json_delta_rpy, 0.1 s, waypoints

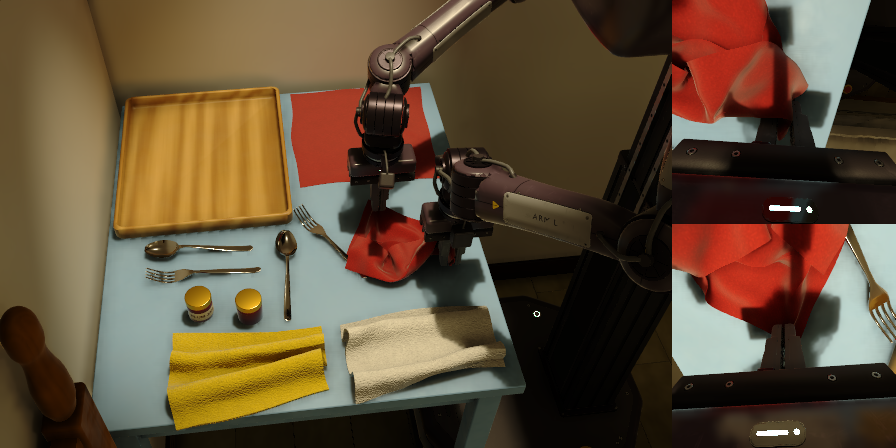R 360 -97 42, 1 0 -100, 100 0 1, 2. L 256 32 32, 0 0 -100, -100 0 0, 12. Base. Camera 548 810 1039, -8 -65 -75, -99 12 0

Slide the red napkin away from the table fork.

{"right": {"position": {"x": 0.2, "y": 0.9, "z": -0.7}, "rotation": {"roll": 0.2, "pitch": 0.3, "yaw": 0.1}, "grip": 0.03}, "left": {"position": {"x": -0.3, "y": 0.6, "z": 0.3}, "rotation": {"roll": -0.1, "pitch": -0.1, "yaw": -0.2}, "grip": 0.46}, "base": {"forward": 0.0, "left": 0.6, "turn_left": 0.0}}
